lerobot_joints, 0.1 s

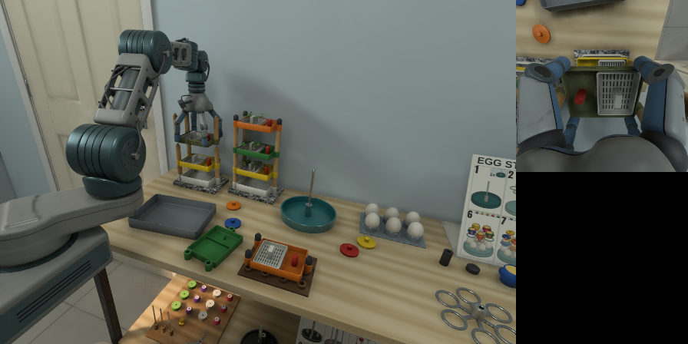R joints 33 -42 36 67 0 76 -36, 666 -14 207, 1 0 -100, 70 72 0, 141, tips 0 -80 158, 80 0 158, 0 80 159, -80 0 158. Torso joints 579. Base. Camera -196 -565 529, 85 30 -42, 35 -93 4
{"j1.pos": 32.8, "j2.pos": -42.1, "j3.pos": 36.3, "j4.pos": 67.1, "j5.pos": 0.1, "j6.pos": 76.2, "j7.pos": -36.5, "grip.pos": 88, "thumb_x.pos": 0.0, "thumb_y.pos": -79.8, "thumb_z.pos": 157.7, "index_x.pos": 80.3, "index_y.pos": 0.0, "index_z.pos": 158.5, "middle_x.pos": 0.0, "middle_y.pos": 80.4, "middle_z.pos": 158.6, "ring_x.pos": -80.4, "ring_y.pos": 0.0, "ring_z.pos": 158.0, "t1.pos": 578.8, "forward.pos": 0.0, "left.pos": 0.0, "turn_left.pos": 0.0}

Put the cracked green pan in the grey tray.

{"j1.pos": 33.8, "j2.pos": -43.0, "j3.pos": 34.1, "j4.pos": 68.8, "j5.pos": 0.1, "j6.pos": 76.8, "j7.pos": -37.1, "grip.pos": 79, "thumb_x.pos": 0.0, "thumb_y.pos": -63.4, "thumb_z.pos": 159.7, "index_x.pos": 57.2, "index_y.pos": 0.0, "index_z.pos": 160.8, "middle_x.pos": 0.0, "middle_y.pos": 56.9, "middle_z.pos": 160.9, "ring_x.pos": -54.7, "ring_y.pos": 0.0, "ring_z.pos": 160.3, "t1.pos": 578.9, "forward.pos": 0.0, "left.pos": 0.0, "turn_left.pos": 0.0}
